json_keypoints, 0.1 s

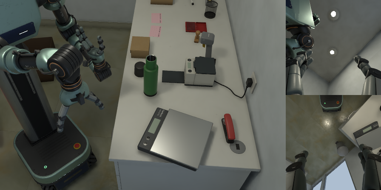R 646 13 463, 0 0 -100, 0 100 0, 126, tips 0 -75 146, 12 74 147, -12 74 147. L 269 291 430, -10 -10 99, 97 20 12, 108, tips 0 63 146, 12 -62 147, -12 -62 147. Camera 1194 -190 1195, -50 43 -75, 65 76 0
{"right": {"points": [646.4, 13.1, 582.7, 646.0, -60.3, 462.9, 646.1, 85.8, 462.5], "thumb": [0.0, -74.9, 145.6], "index": [11.5, 73.6, 146.7], "middle": [-11.5, 73.6, 146.7]}, "left": {"points": [281.2, 303.5, 311.2, 331.2, 303.7, 437.6, 206.9, 278.6, 422.2], "thumb": [0.0, 63.1, 145.5], "index": [11.5, -61.8, 146.8], "middle": [-11.5, -61.8, 146.8]}}

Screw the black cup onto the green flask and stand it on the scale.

{"right": {"points": [646.4, 13.0, 582.6, 646.2, -60.2, 462.7, 646.2, 85.9, 462.6]}, "left": {"points": [266.0, 291.5, 282.3, 327.9, 332.6, 396.3, 201.9, 308.8, 401.1], "thumb": [0.0, 63.3, 145.5], "index": [11.5, -62.1, 146.3], "middle": [-11.5, -62.1, 146.3]}}
